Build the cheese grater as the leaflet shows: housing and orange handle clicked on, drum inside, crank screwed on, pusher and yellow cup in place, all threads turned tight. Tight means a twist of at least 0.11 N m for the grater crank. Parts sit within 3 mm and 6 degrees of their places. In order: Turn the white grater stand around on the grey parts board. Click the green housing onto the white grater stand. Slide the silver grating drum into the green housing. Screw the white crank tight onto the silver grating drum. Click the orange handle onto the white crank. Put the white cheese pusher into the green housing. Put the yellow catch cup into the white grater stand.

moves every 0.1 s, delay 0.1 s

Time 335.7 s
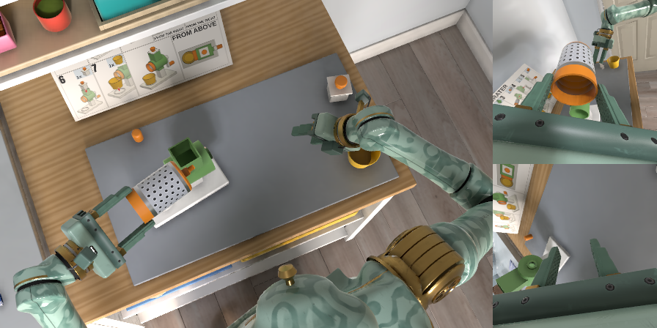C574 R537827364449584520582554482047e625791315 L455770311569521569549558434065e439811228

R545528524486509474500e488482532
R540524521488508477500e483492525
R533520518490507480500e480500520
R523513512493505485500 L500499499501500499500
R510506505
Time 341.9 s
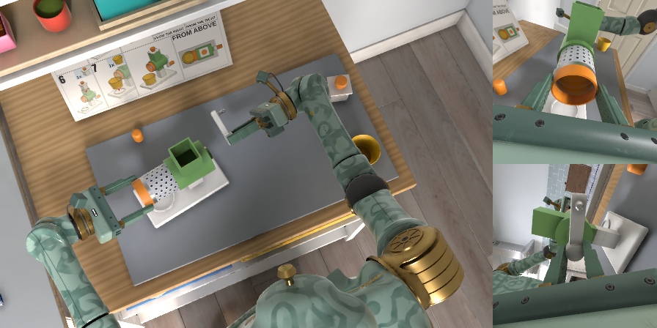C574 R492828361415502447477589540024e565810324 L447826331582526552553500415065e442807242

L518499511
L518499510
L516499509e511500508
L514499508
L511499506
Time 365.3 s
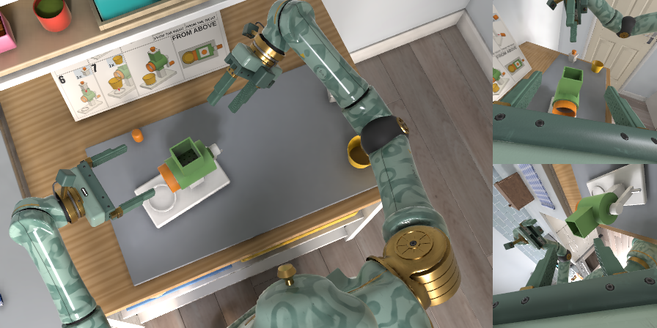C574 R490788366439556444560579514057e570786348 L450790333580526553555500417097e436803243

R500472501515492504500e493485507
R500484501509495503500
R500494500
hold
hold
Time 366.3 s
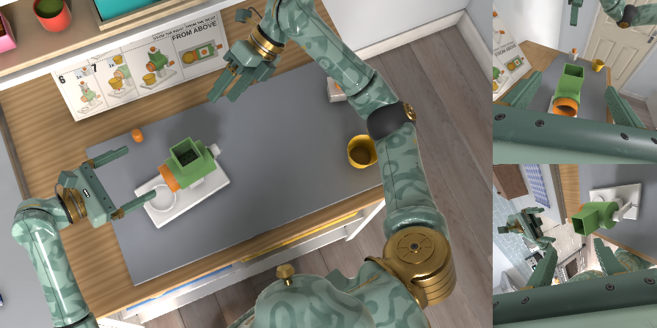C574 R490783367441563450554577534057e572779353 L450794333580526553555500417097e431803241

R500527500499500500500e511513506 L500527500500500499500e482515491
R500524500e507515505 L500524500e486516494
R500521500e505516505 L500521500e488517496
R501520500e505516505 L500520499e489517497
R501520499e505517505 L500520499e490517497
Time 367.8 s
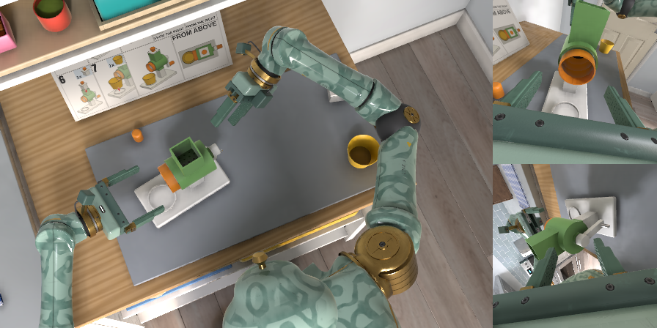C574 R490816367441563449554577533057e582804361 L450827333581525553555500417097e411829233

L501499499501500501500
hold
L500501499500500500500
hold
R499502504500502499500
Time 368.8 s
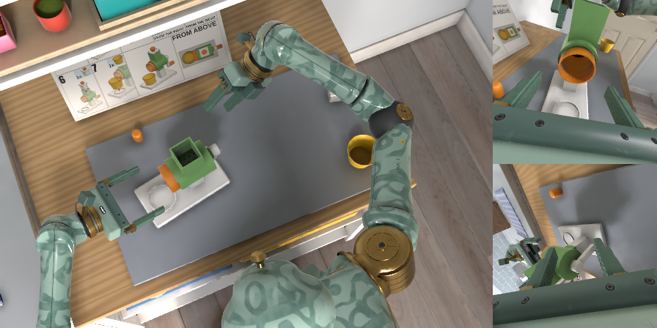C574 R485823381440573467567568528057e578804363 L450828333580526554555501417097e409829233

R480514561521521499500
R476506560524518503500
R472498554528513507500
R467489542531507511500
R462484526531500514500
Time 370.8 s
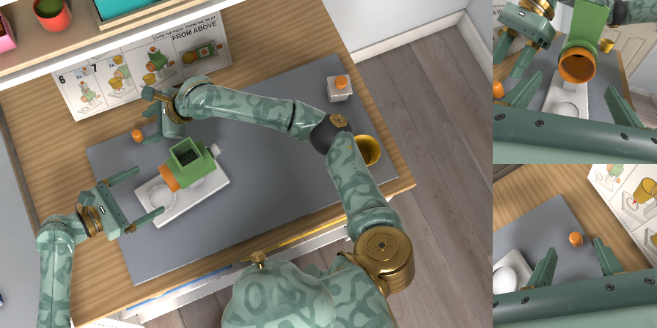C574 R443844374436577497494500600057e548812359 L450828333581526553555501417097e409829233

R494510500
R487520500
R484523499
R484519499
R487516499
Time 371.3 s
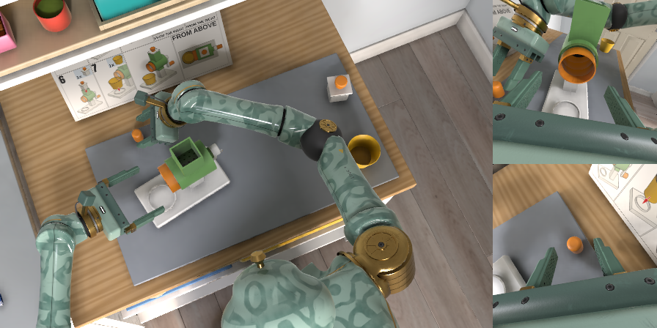C574 R438852374436577496494500600057e543815356 L450828333581526553555500417097e409829233

R490512499
R494506499
hold
hold
hold
R500500500500500500460
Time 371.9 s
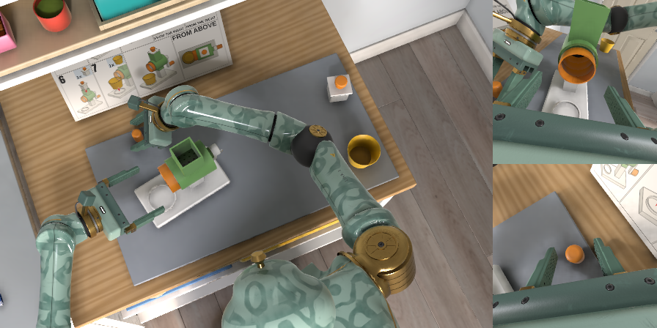C574 R434856374436577496494500600057e538816354 L450828333581526553555501417097e409829233

R500500500500500500460
R500499500500500500460
R501499500500500500490
R501499499500500500490
R501499499500500500490
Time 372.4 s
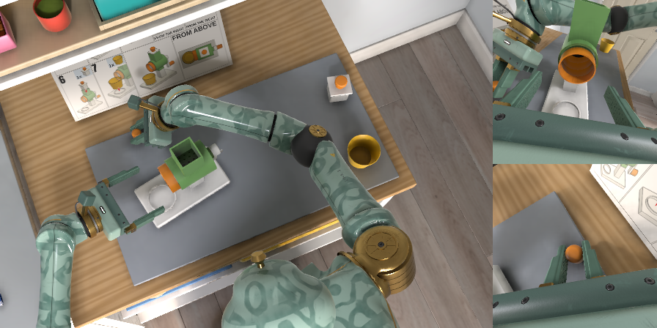C574 R434856374436577496494500600023e538816354 L450828333581526553555501417097e409829233

hold
R500499500
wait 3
R500487499
R501475500500501500500 L501500499499500500500
R501471503497503501500
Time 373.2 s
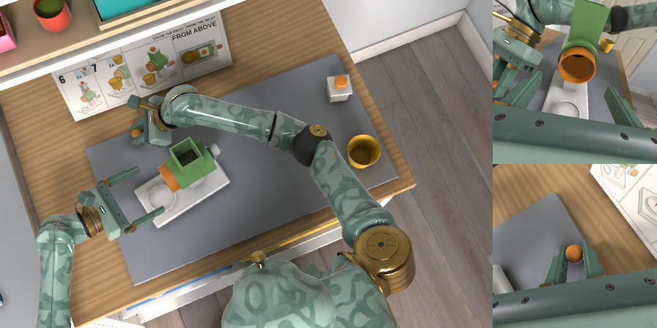C574 R434854374436577496494500600023e538816354 L450828333581526553555500417097e409829233

R502475507493506502500
R502479512488511503500
R503482516484514504500
R504482518481517505500
R507481518478519505500
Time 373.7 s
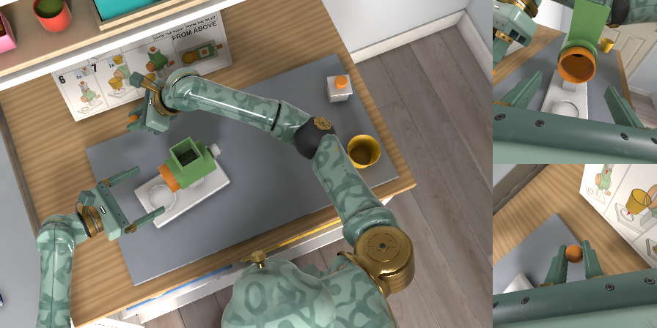C574 R435842379432573494509516598023e539811356 L450828333581526553555500417097e409829233

R510481518476520505500
R513482517475521505500e516495507
R517485513475521505500
R520487508475520504500
R525491504473520504500
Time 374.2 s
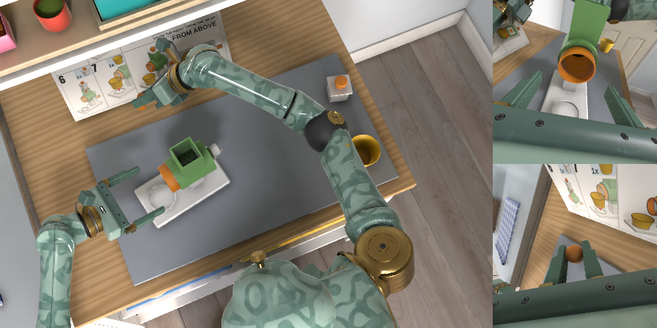C574 R441833388423564492539557572023e546809360 L450828333581526553555500417097e409829233

R529494500473519503500
R533499495473518503500
R536503490473519503500
R541508485472518503500
R544512481472517502500
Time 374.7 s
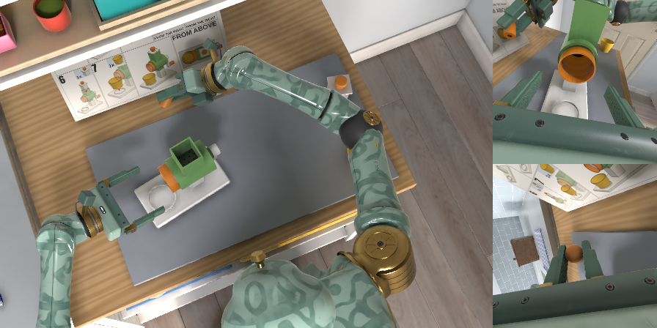C574 R457831387416554492552583519023e567813361 L450828333581526553555500417097e409829233

R547516477472517502500
R548519473472517502500
R544519472475514501500
R540518474478512501500
R534516477481510501500
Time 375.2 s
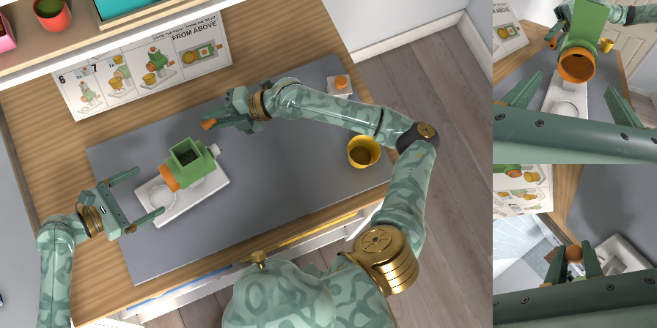C574 R481839375412548494546580462023e597813354 L450828333581526553555500417097e409829233

R527513481485508500500
R515507488491504500500
R505503495
hold
R500500500
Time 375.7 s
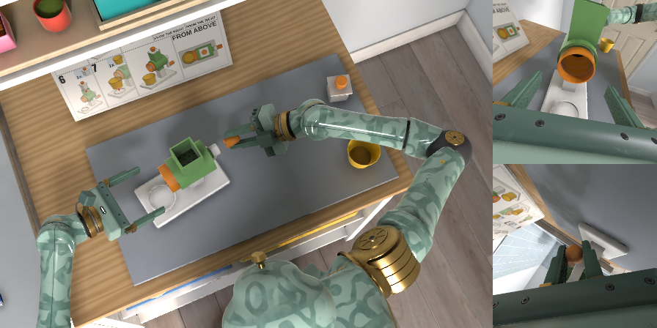C574 R492844367411545494539569440023e609809348 L450828333581526553555500417097e409829233

L502499500
L509499505500501499500
L516499510
L519500512501501499500
L518500511
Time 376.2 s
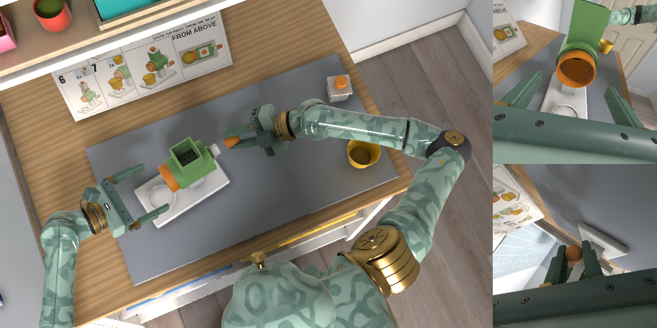C574 R492844367411546494540569440023e609809348 L453828335581525552554499416097e410829236

L515499509
L510499507
L506499503
L502499501
hold
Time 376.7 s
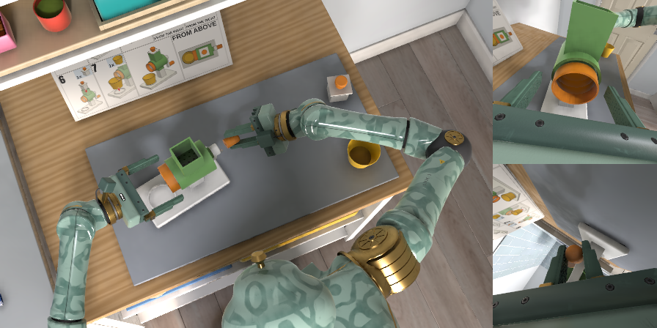C574 R492844367411546494540569440023e609809348 L460828340582524552554500416097e413830240

L500500499500500500460
L500500499500500500460
L500500500500500500460
L500499500500500500460
L500499500500500500490
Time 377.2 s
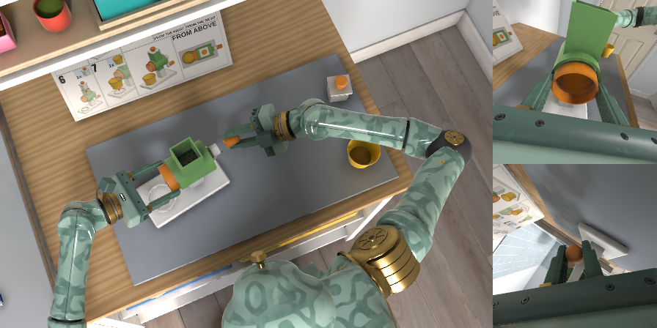C574 R492844367411546494540569440023e609809348 L460828340582524552554499416065e413830240

L500499500500500500490
R501499500500501500500 L500499499500500500490
hold
hold
R500500499
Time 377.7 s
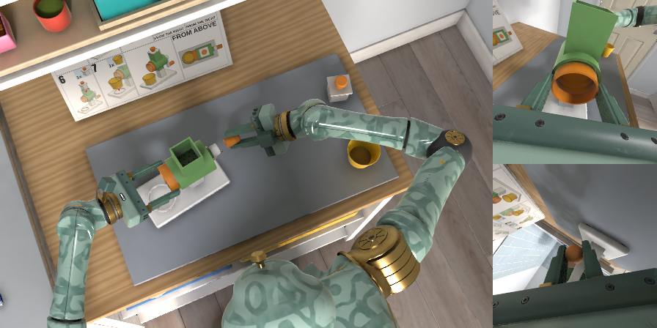C574 R492844367411546495539569440023e609809348 L460828340582525552554499416065e412830240

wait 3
R499501495500500499500
R498502490501501498500
R495501489
R493500491
R491500493
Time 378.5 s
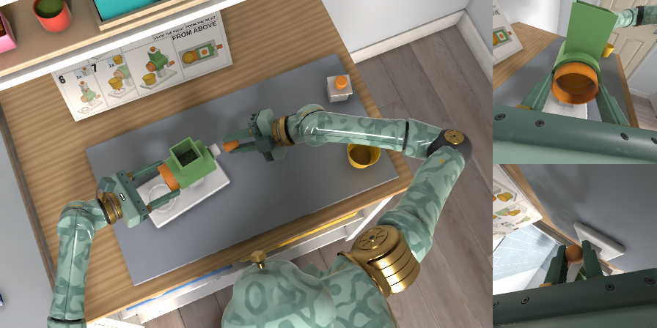C574 R491845364412547496540569440023e609809349 L460828339582525552554499416065e412830240

R491500494
R494499496
hold
hold
hold
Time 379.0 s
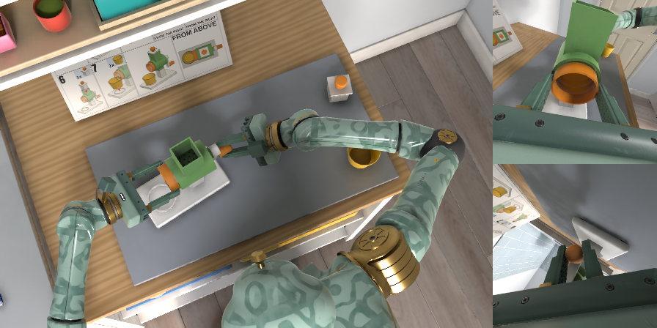C574 R488845362412547496540569440023e606811349 L460827340582525552554499416065e412830240

R498499498
R496500496 L501500500
R494500495 L503500502
R494499496 L505500503
R492499494500500500500 L508500505
R491499493 L510501506
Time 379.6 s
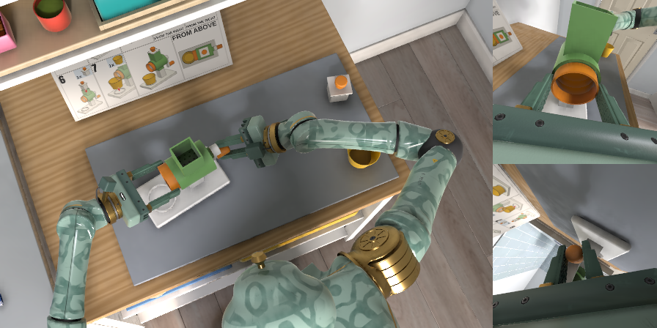C574 R486845361412548497540569440023e605812350 L460827340582525552554499416065e412830241

R491499493 L511502506
R492499494
R495499496 L508503504
R498499498 L504503501
R501499500 L501503499
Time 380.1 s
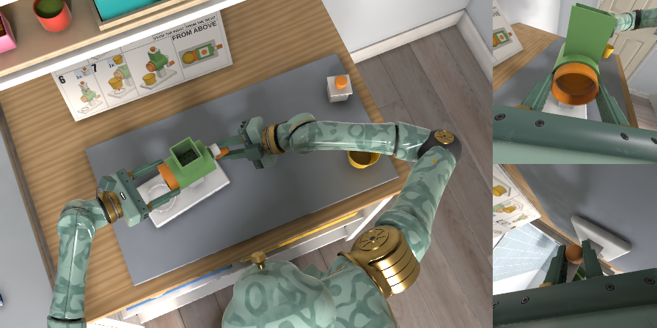C574 R486845360412548498539569440023e605812350 L460827340582525552554499416065e412830241

R504499502 L498502498
L497501498
hold
hold
R502500501500500500509 L498499498500500501509
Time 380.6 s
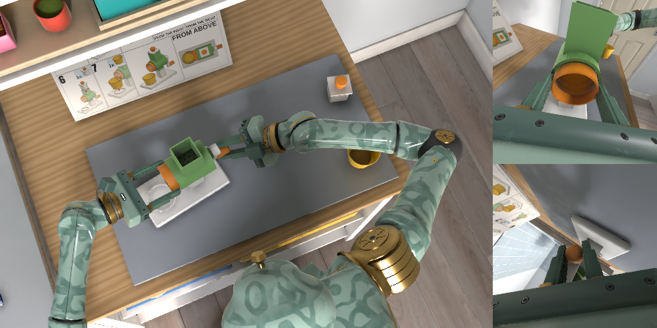C574 R486845361412547496540569440023e605812350 L461828340582524552554499416065e413831240

R501500500499500499500 L499499499
R503500497496500497500
R504501495492500495500
R505501494490500493500
R505501494490500494500
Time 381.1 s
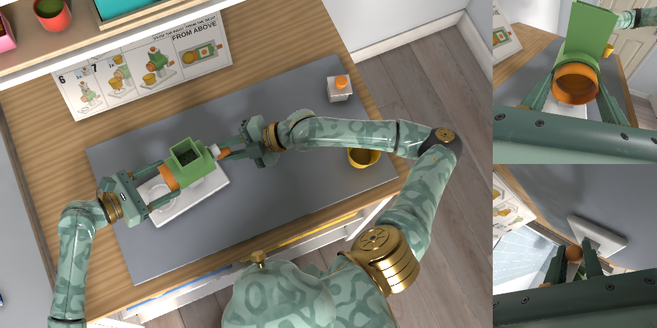C574 R487845360414551493543563435023e605811350 L460828340582524552554499416066e413830241

R504500496494500496509
R502500498 L499500499500500500509
L500500499
hold
hold
hold
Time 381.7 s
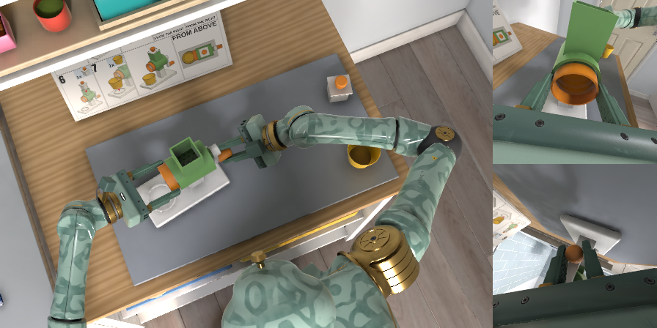C574 R488845358417554489545556430024e604810351 L460828340582524552554499416066e413830241

R501500499500500500519 L500500499500500501522
hold
hold
L500499500
R505497500 L494499496501500500509
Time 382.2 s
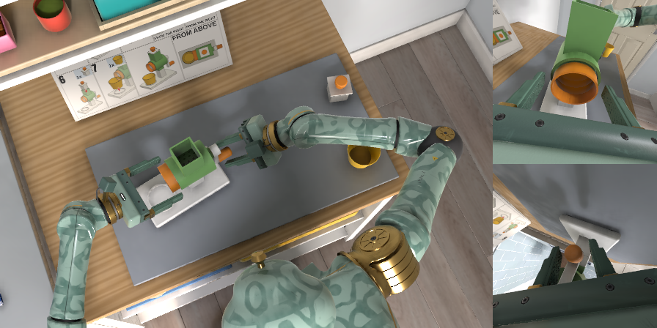C574 R488846358417554489545556430043e605810351 L460828340582525552554499416088e412830240

R514491501 L484499489
R520486502 L479500483501500500513
R522485502 L481500481502502502500
R517489502 L490500480506505504500
R508495501 L502501479511509507500
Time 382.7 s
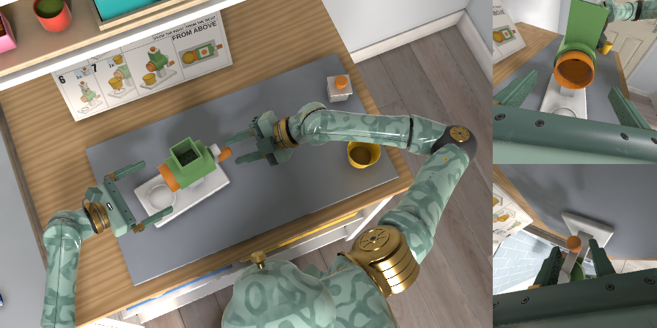C574 R496841359417554489545556430043e611803349 L453828334582525552553502415110e409829234

L510502475516513510500
L514501471519515513500
L516502466521517515500
L516502464523518516500e502507486
L517503463524519516500
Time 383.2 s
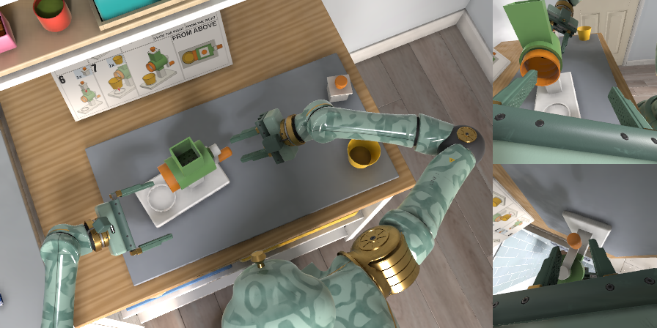C574 R497840359417554489545556430043e613801348 L457829320587529540529536411110e409831227

L517504463523520516500
L516504463523520516500
L516503463524519516500
L515504464523518515500e502504486
L514503467521517514500e502503488
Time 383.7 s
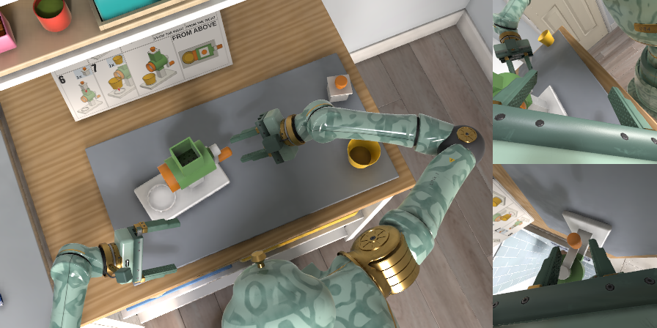C574 R497840359417554489545556430043e613802348 L466831300588541524484573434110e409834219

L512503472518515513500e501501490
L510502476515513511500e501500491
L507502483511510507500
L503501492505505503500
L501500498501501501500
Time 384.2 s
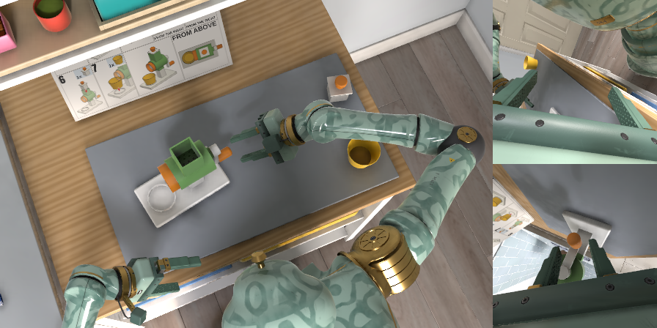C574 R497840359417554489545556430043e613801348 L472832286583553517454582466110e410835213

hold
hold
B499498502
B495491506
B490482512
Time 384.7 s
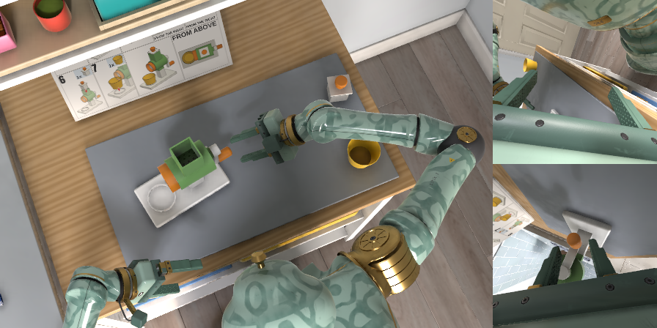C574 R497840359417554489545556430043e613801348 L472833286583554517453582468110e411835213

B486474518
L502499500 B482467523
B480463526
B479461527
B480462526
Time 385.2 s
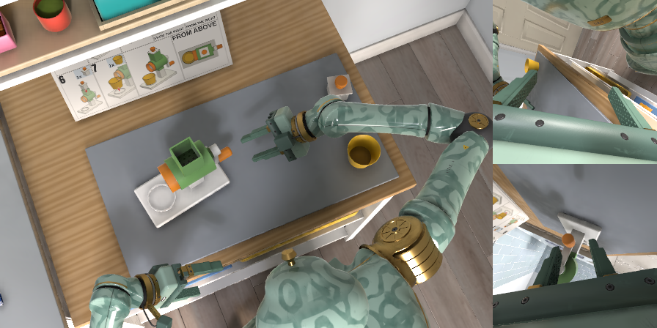C574 R505840360418554483550556434043e621801357 L484833284581554523456582464110e429835208

B482466524
B485471520
B488479515
B493489508
B497494504
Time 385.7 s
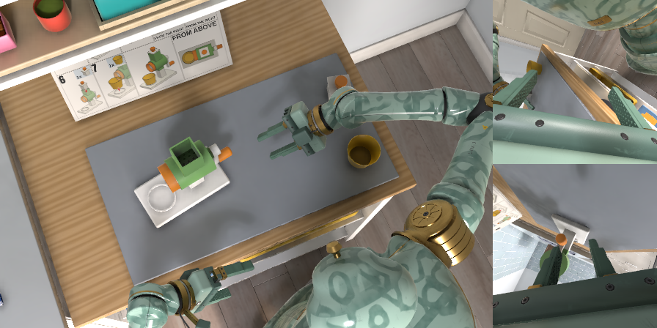C574 R514840361419554477555556438043e629801367 L500832284579554529459582461110e450835203

B498490504
B495480509
B492470514
B489462518
B488458519
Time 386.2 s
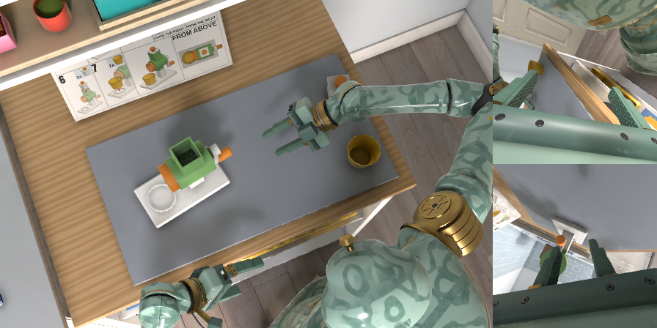C574 R518840364420554474557556440043e634802373 L506833287578554532460582460110e459835204

B488458520
B489461519
B491466516
B493475511
B496485507
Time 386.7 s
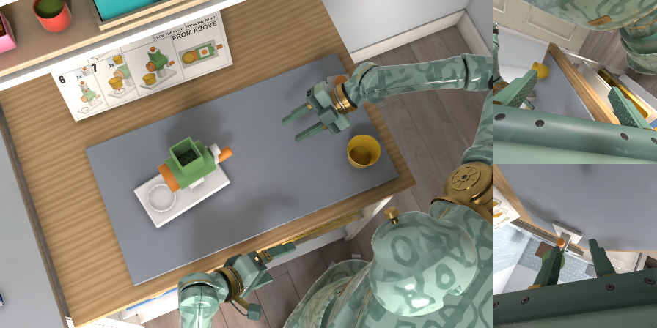C574 R529840372422554469561556444043e643801389 L522832294576554537463582457110e480835209

hold
hold
hold
hold
hold
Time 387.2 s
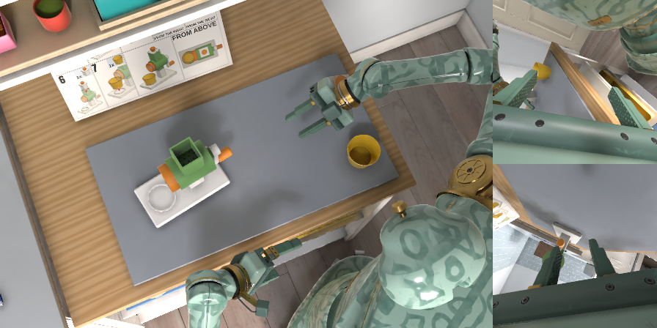C574 R530840373422554468562556445043e645801392 L524833295575554538463582457110e484835210

R502496501506495500519
R504492502513489500500
R506490503516485500500
R507490504518482500500
R509490505520479500500
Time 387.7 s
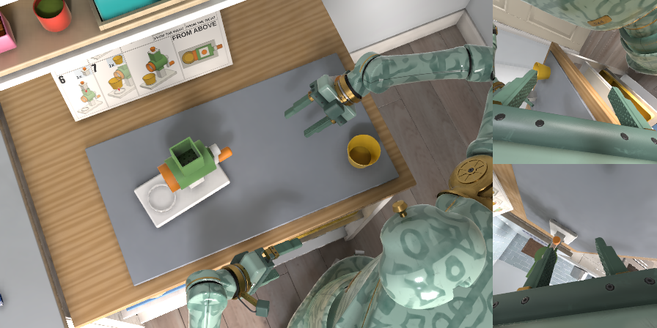C574 R532837374427559466568563462062e644800393 L524833296575554538463582456110e484835210

R510490507522476500500
R511490507522474501500
R512490507521473502500
R513491508520474502500
R513491508519473502500
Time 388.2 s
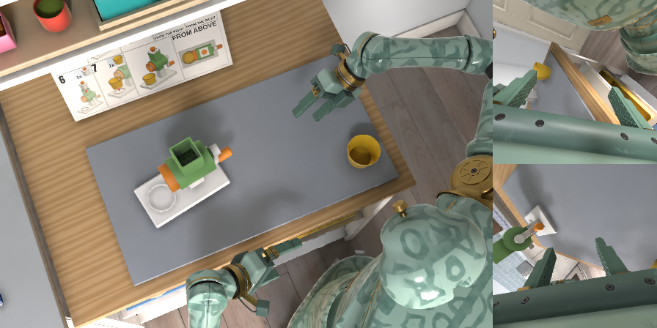C574 R537832378442572462571568520062e641799394 L524833296575554538463582456110e484835209

R513491509518472502500
R514492510517472503500
R515494511516472503500
R515495512516471503500
R514496512516470504500
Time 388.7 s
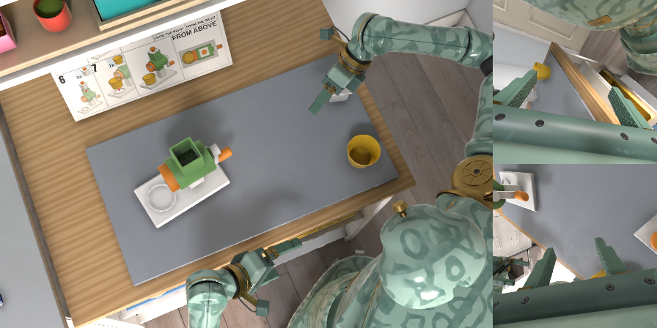C574 R544828383457582462543555571062e638797396 L525833296575554538463582456110e484835210

R514496513515470504500
R515497514515470504500
R515498515514470504500
R515500515513470504500
R514501516513470504500
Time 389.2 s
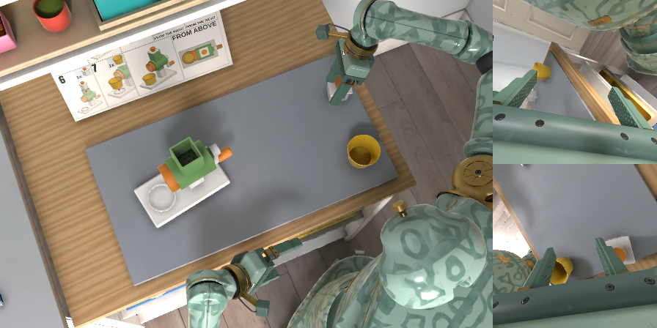C574 R552826390471590466492533594062e636797396 L525833296575554538463582456110e484835209

R513502517513469504500
R513502518513470504500
R512503517512472504500
R510504516510475503500
R508505515509478503500
